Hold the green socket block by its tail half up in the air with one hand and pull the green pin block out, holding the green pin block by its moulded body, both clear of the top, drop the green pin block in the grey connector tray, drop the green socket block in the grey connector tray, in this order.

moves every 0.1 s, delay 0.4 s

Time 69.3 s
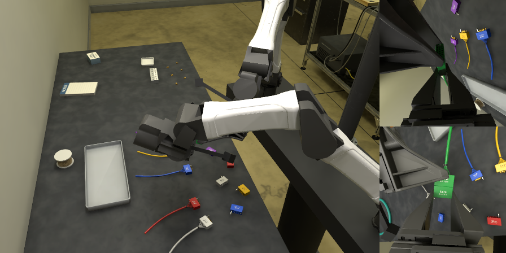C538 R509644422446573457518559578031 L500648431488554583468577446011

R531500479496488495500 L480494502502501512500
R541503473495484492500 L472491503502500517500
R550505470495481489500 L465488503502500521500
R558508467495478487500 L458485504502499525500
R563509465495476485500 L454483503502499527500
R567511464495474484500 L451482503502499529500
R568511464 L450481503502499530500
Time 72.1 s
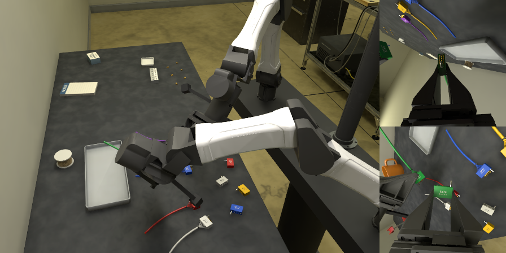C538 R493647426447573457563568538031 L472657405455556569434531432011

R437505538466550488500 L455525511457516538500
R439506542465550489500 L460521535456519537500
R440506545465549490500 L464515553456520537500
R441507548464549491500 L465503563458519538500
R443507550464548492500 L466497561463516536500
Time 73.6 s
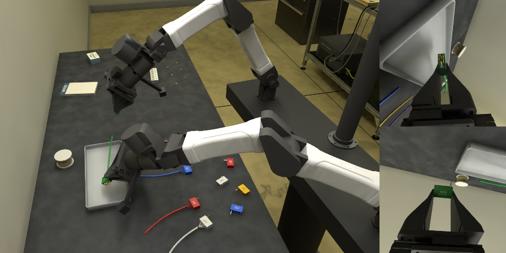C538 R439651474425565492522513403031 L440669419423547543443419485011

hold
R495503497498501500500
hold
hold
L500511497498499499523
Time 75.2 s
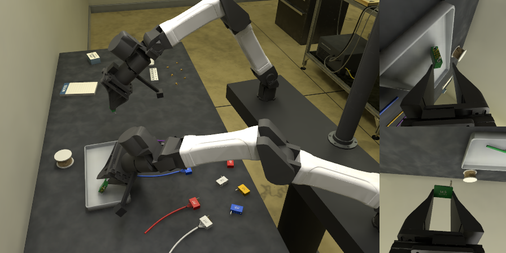C538 R437651475424565492515505401031 L438671419422547541443419486034

R499545445503502495500 L514433480
R496544459 L516432477
R492540474 L522436474
R489536484 L528441472
R488531493 L534446470
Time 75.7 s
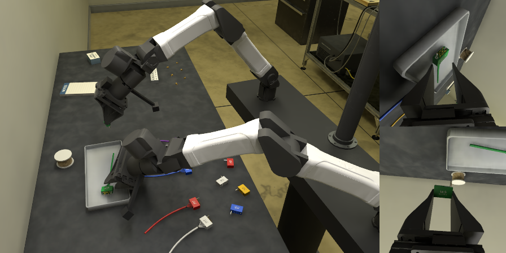C538 R435657459425566491517506402031 L444672416425552541438422487034

R488526498502503498500 L538449469
R491522500 L541453470
R493518501 L540456472500502506500
L537461476
L532465480
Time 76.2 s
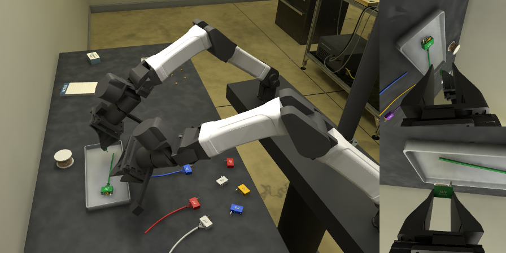C538 R433669447427568492516506402031 L453656407423550540441420486034

L525471486
L519476490
R499509503 L512480494
hold
hold
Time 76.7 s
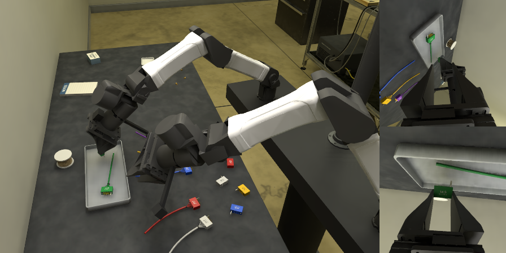C538 R431672446427568493516507402031 L466647398423549540442420486034

hold
R499510503502502499519
hold
hold
hold
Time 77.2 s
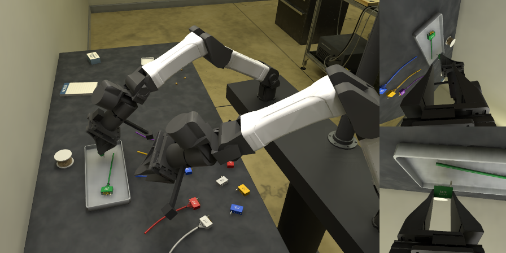C538 R431672446427568493516507402031 L470644396423548541443419486034

R499506503501501499500
R500489500500501500500
R502470499499501502500
R510457504499501501500
R518446512500501500500
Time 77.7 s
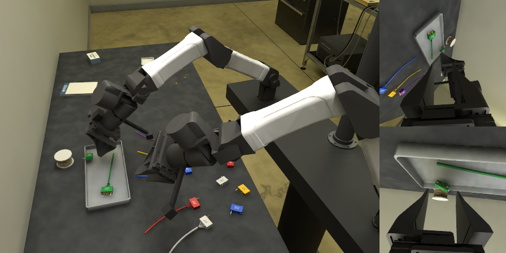C538 R431672446427568493516507401050 L470644396423548541442419487034

R524432520500500500500
R529424527499499500500
R533427530
R535439532499498499500
R535454533
R534467531
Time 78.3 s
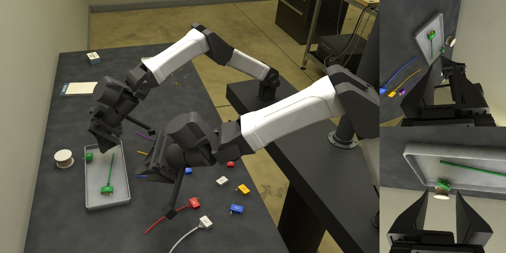C538 R433666447428569494516508402050 L470644396423548541442419487034

R530477525
R524483518
R518487512
hold
hold
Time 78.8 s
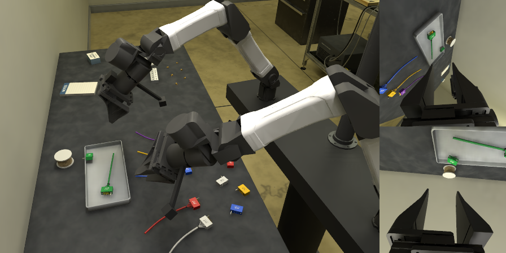C538 R443644457426567492516506401050 L470644396423548541442419487034

hold
R493505498497500500500
R480515490494500501500
R468527484490500501500
R456540478488499501500
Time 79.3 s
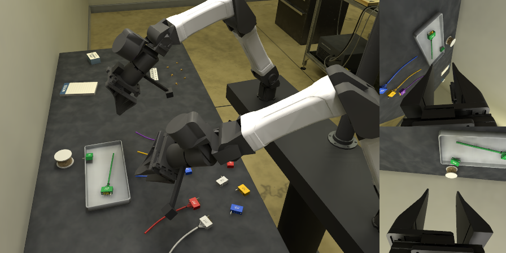C538 R447642459427568492517506402050 L470644396423548541442419487034

R450553474486499500500
R451560473485498499500
R454560475485498499500
R457554476484497501500
R462544478485497502500
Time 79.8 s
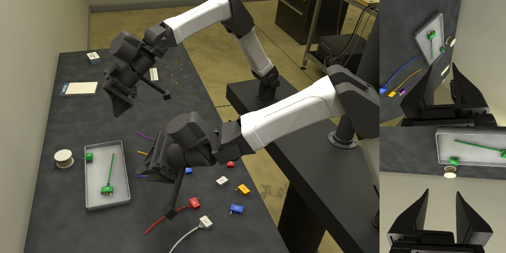C538 R443645457427568489517503401050 L470644396423548541442419487034

R467535481486498503500
R474526484488498503500
R479518486
hold
R488505492494499502500
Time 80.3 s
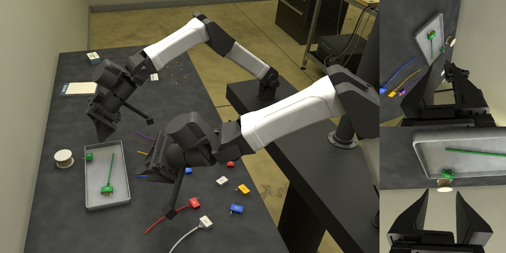C538 R429667451430568479519489402050 L470644396423548541442419486034

hold
hold
R496510496498500499500
R499517495500500497500
R499522492500500496500
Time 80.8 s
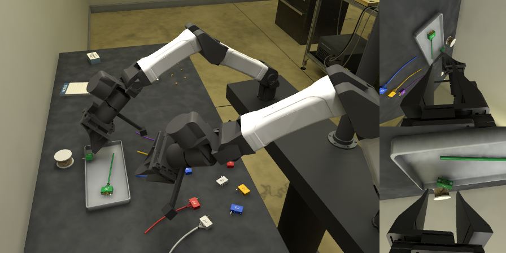C538 R425672448430566473521483404050 L470644396423548541442419486034

R498525490501499496500
R498527491
R498527492
R498525493
R499522493
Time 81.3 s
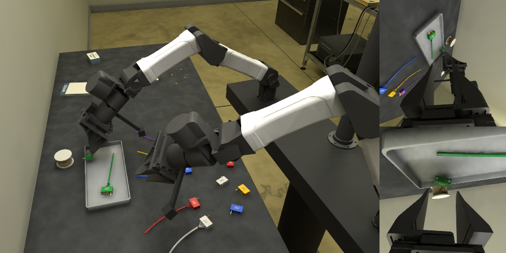C538 R424672446429565472521481404050 L470644396423548541442419486034

R501519494501500497500
R502517495
hold
hold
hold
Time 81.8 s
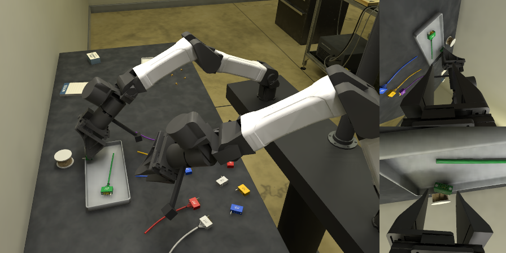C538 R422676444430566472521482404050 L470644396423548541442419486034

hold
R503512498501500498478
hold
hold
hold
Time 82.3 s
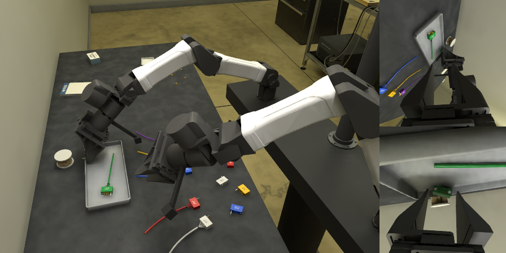C538 R422678444430566472521482404050 L470644396423548541442419486034

R503510498
R503497498502500501495
R504485498504500504500
R509482499508501505500
R514481500511501506500
R518484501514501506500
R517485501514501506500
R513486501513501507500
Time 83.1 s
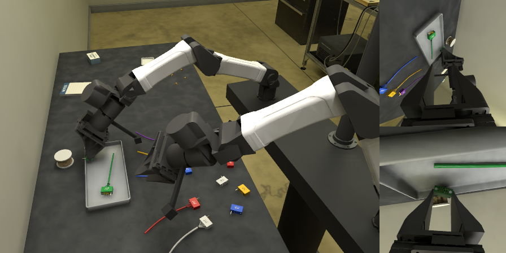C538 R421677444430566473521482404032 L470644396423548541442419486034

R509486503511501507500
R505485504509501507500
R503485504507501506500
hold
hold
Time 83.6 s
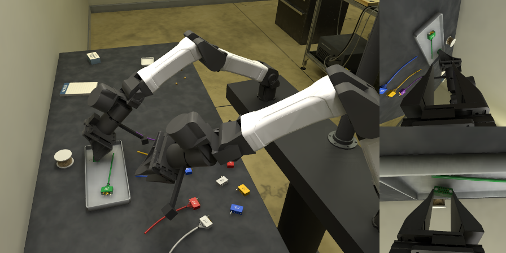C538 R428678443429568482521496402032 L470644396423548541442419486034

hold
R499484501501500504519
hold
hold
R497482499
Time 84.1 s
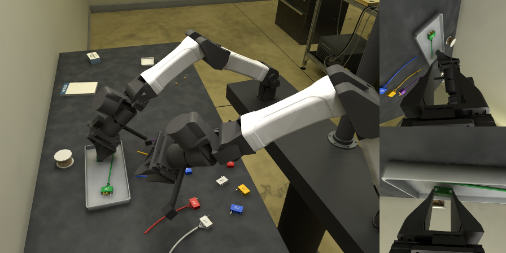C538 R430678444427567486521503402032 L470644396423548541442419486034

R497480498500500504500
R501476500500500503500
R507468503501500501500
R513453509
R519438516
R525429522500500500500
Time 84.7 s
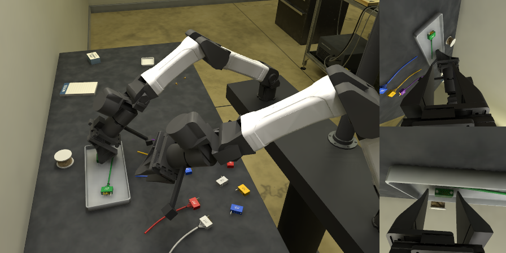C538 R430679445427567487521504402051 L470644396423548541442419486034

R528426525499499500500
R532431527
R535442528499498499500
R536456529
R534468528
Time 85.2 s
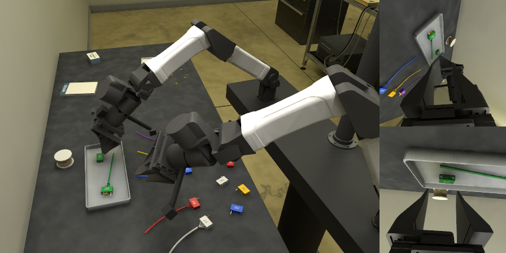C538 R434667448427567488520504402051 L470644396423548541442419486034

R529478523
R522484517
R516489512
R511492509
hold
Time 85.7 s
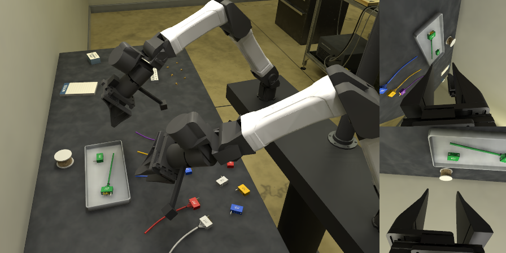C538 R444648456426566486521502402051 L470644396423548541442419486034

hold
hold
hold
hold
hold
